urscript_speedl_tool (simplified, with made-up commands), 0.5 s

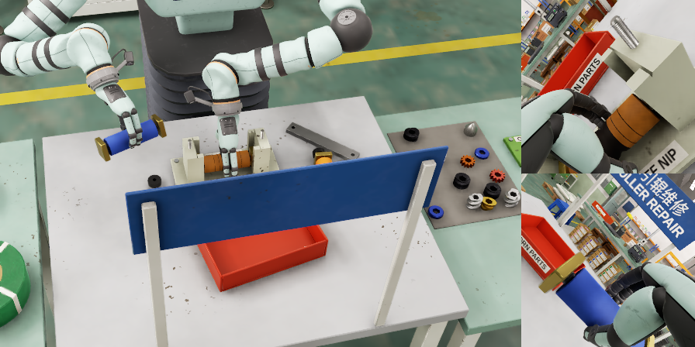R -210 1083 1078, 17 95 -27, 50 -31 -81, 31, tips 13 17 104, 17 60 105, 3 60 106. L -19 1233 1158, 0 100 0, -24 0 97, 55, tips 13 -6 104, 18 -73 105, 4 -73 105. Base. Camera 1263, 4 74 67, 100 -5 0

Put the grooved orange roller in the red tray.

right: speedl(in_tool([0.000, 0.000, 0.000, 0.00, 0.00, 0.00]), a=5)
right: rq_move(205)
right: set_thumb([0.000, 0.000, 0.000])
right: set_index([0.000, 0.000, 0.000])
right: set_middle([0.000, 0.000, 0.000])
left: speedl(in_tool([0.000, 0.000, 0.000, 0.00, 0.00, 0.00]), a=5)
left: rq_move(135)
left: set_thumb([0.000, -0.019, 0.000])
left: set_index([0.000, 0.020, 0.000])
left: set_middle([0.000, 0.019, 0.000])
set_base([0.000, 0.000, 0.000])
